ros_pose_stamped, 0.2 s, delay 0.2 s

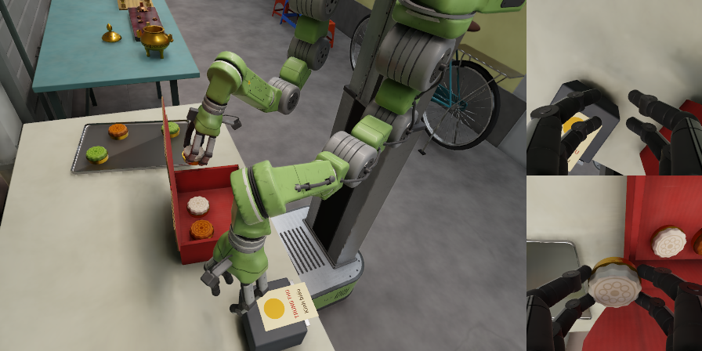R 487 -41 128, 35 -6 -93, 16 99 -1, 50, tips 19 -32 146, 18 34 146, -18 32 146, -18 -31 146. L 530 384 138, 16 7 -98, 44 -90 1, 30, tips 18 23 147, 18 -23 147, -18 -23 147, -18 23 146. Base. Camera 638 643 722, -35 -63 -69, -91 40 9
right_pose: {position: {x: 0.4872, y: -0.0411, z: 0.1284}, orientation: {x: 0.081, y: 0.980, z: -0.018, w: 0.182}}
right_gripper: {position: 0.0500}
right_thumb: {thumb_x: 0.0189, thumb_y: -0.0324, thumb_z: 0.1462}
right_index: {index_x: 0.0184, index_y: 0.0335, index_z: 0.1463}
right_middle: {middle_x: -0.0184, middle_y: 0.0318, middle_z: 0.1463}
right_ring: {ring_x: -0.0184, ring_y: -0.0309, ring_z: 0.1465}
left_pose: {position: {x: 0.5304, y: 0.3844, z: 0.1385}, orientation: {x: -0.970, y: -0.225, z: -0.086, w: 0.014}}
left_gripper: {position: 0.0301}
left_thumb: {thumb_x: 0.0184, thumb_y: 0.0231, thumb_z: 0.1467}
left_index: {index_x: 0.0184, index_y: -0.0230, index_z: 0.1465}
left_middle: {middle_x: -0.0184, middle_y: -0.0230, middle_z: 0.1465}
left_ring: {ring_x: -0.0184, ring_y: 0.0230, ring_z: 0.1465}
base: {forward: 0.0000, left: 0.0000, turn_left: 0.000}

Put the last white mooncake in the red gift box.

right_pose: {position: {x: 0.4729, y: 0.0549, z: 0.1281}, orientation: {x: 0.084, y: 0.985, z: -0.013, w: 0.153}}
right_gripper: {position: 0.0352}
right_thumb: {thumb_x: 0.0188, thumb_y: -0.0263, thumb_z: 0.1450}
right_index: {index_x: 0.0184, index_y: 0.0249, index_z: 0.1450}
right_middle: {middle_x: -0.0184, middle_y: 0.0235, middle_z: 0.1449}
right_ring: {ring_x: -0.0184, ring_y: -0.0239, ring_z: 0.1448}
left_pose: {position: {x: 0.5303, y: 0.3846, z: 0.1384}, orientation: {x: -0.970, y: -0.225, z: -0.086, w: 0.013}}
left_gripper: {position: 0.0299}
left_thumb: {thumb_x: 0.0184, thumb_y: 0.0230, thumb_z: 0.1470}
left_index: {index_x: 0.0184, index_y: -0.0228, index_z: 0.1467}
left_middle: {middle_x: -0.0184, middle_y: -0.0228, middle_z: 0.1467}
left_ring: {ring_x: -0.0184, ring_y: 0.0228, ring_z: 0.1467}
base: {forward: -0.0001, left: 0.0002, turn_left: 0.000}
